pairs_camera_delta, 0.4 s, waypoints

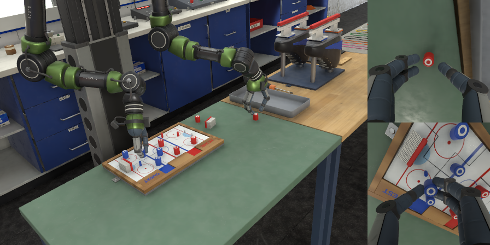R -145 101 1193, 12 85 51, 5 -52 86, 11, tips 0 -14 145, 12 14 146, -12 13 146. L 305 -56 1453, 5 90 44, 92 -21 32, 31, tips 0 25 145, 12 -23 147, -12 -24 146. Base. Camera 693, -10 -88 -46

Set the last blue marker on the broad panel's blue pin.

R: position x=-13 y=+11 z=+0 rotation rx=+0.4 ry=+3.7 rz=+2.2 grip=-11 thumb thumb_x=+0 thumb_y=+10 thumb_z=-4 index index_x=+0 index_y=-10 index_z=-3 middle middle_x=+0 middle_y=-9 middle_z=-3 | L: position x=+0 y=+0 z=+0 thumb thumb_x=+0 thumb_y=+0 thumb_z=+0 index index_x=+0 index_y=+0 index_z=+0 middle middle_x=+0 middle_y=+0 middle_z=+0 | base forward=+0 left=+0 turn_left=+0.0
